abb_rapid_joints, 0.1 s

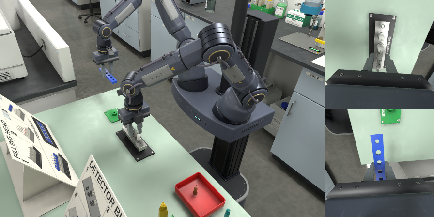R joints 29 22 22 100 -32 61 -85, 440 -332 131, 0 0 -100, 100 4 0, 25. L joints -13 46 12 91 -33 56 -44, 485 47 75, 0 0 -100, -100 -4 0, 29. Torso joints 523. Base. Camera 803 745 778, -43 -67 -61, -85 52 2
T_ROB_R: MoveAbsJ [29.3,21.6,22.0,100.1,-32.3,60.6,-84.8], vmax, fine, tool0;
T_ROB_R: g_MoveTo 25.4;
T_ROB_L: MoveAbsJ [-13.4,46.2,11.7,91.4,-33.0,55.8,-43.7], vmax, fine, tool0;
T_ROB_L: g_MoveTo 28.7;
Set_torso [523.4];
Set_base [0.0,0.0,0.0];

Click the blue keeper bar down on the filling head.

T_ROB_R: g_MoveTo 0.3;
T_ROB_L: g_MoveTo 33.6;
Set_base [0.1,-0.1,0.0];
